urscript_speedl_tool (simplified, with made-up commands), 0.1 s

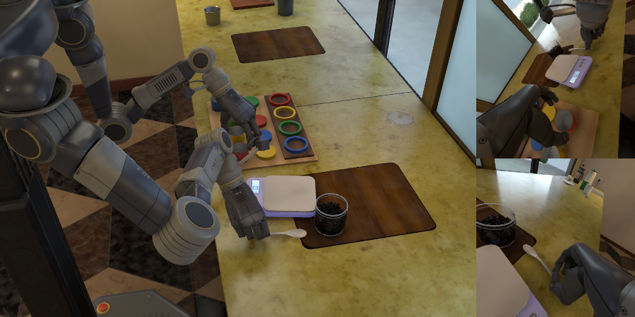R 15 872 790, 25 97 9, 33 0 -94, 0, tips 17 40 107, 19 52 108, 6 43 74, -10 40 66, -21 39 59. L -37 810 1070, 0 100 0, -82 0 57, 64, tips 15 -7 124, 24 -86 125, 6 -86 125, -10 -40 66, -22 -39 60. Base. Camera 887, -3 63 77, 100 5 0

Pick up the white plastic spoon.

right: speedl(in_tool([0.002, -0.006, 0.014, 0.00, 0.00, 0.00]), a=5)
right: rq_move(254)
right: set_thumb([-0.001, -0.030, -0.018])
right: set_index([-0.001, -0.022, -0.016])
right: set_middle([0.001, -0.001, -0.012])
right: set_ring([0.000, 0.000, 0.000])
right: set_little([0.000, 0.000, 0.000])
left: speedl(in_tool([0.000, 0.000, 0.000, 0.00, 0.00, 0.00]), a=5)
left: rq_move(84)
left: set_thumb([0.000, 0.000, 0.000])
left: set_index([0.000, 0.000, 0.000])
left: set_middle([0.000, 0.000, 0.000])
left: set_ring([0.000, 0.000, 0.000])
left: set_little([0.000, 0.000, 0.000])
set_base([0.000, 0.000, 0.00])
